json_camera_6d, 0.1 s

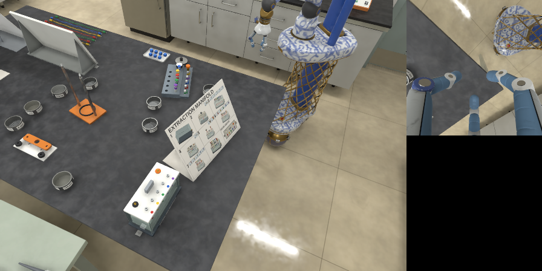R 331 -533 1616, -5 63 78, 98 18 -9, 50, tips 0 -33 146, 29 16 147, -29 17 146. Base. Camera 1924, 4 -63 -78
{"arm": {"position": [0.331, -0.533, 1.616], "rotation": [0.191, -0.759, 0.623, 0.980, 0.177, -0.085], "gripper": 0.050, "thumb": [0.000, -0.033, 0.146], "index": [0.029, 0.016, 0.147], "middle": [-0.029, 0.017, 0.146]}, "base": [0.000, 0.000, 0.000]}

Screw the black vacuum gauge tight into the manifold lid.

{"arm": {"position": [0.331, -0.533, 1.616], "rotation": [0.191, -0.759, 0.623, 0.981, 0.177, -0.086], "gripper": 0.050, "thumb": [0.000, -0.033, 0.146], "index": [0.028, 0.017, 0.146], "middle": [-0.029, 0.017, 0.146]}, "base": [0.033, -0.019, -0.002]}
